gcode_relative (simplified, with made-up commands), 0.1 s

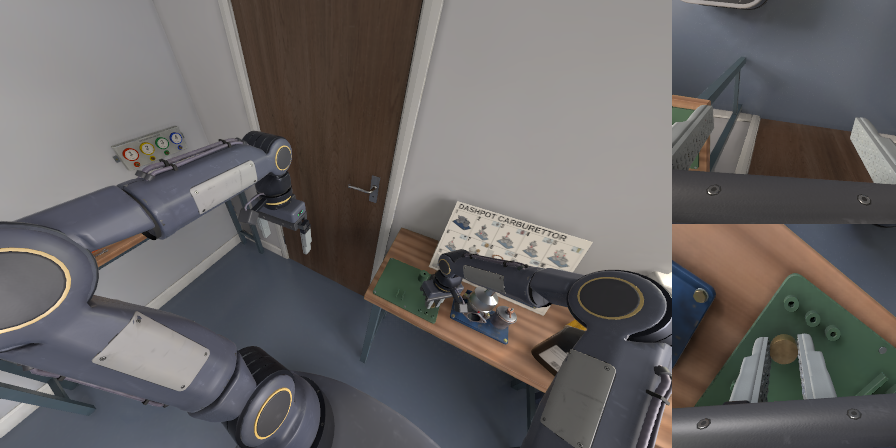R 526 -91 25, 0 0 -100, -60 80 0, 21. L 331 315 338, 0 0 -100, 0 100 0, 110. Base. Camera 48 38 741, 66 32 -68, 44 -90 0

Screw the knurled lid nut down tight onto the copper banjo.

T1 G91 G1 X-9.6 Y-11.6 Z9.8 A0.0 B0.0 C3.8 S16.2
